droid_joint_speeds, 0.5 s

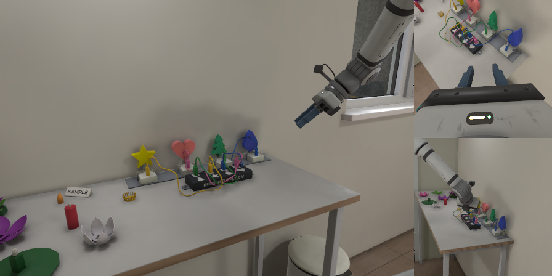R joints 24 30 101 56 58 -118, 631 -81 183, 37 61 -70, 86 -52 0, 44. Torso joints 454. Camera -40 432 339, 93 -28 -25, -29 -96 -2

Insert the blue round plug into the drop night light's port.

done
